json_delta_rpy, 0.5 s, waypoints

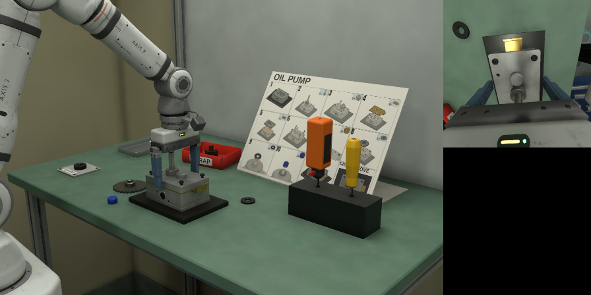R 510 -5 71, 0 0 -100, -100 -8 0, 104. Camera -182 -963 491, 63 72 -29, 75 -66 -2

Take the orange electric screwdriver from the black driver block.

{"arm": {"position": {"x": 11.6, "y": -15.0, "z": 46.2}, "rotation": {"roll": -1.4, "pitch": -0.2, "yaw": 0.0}}}
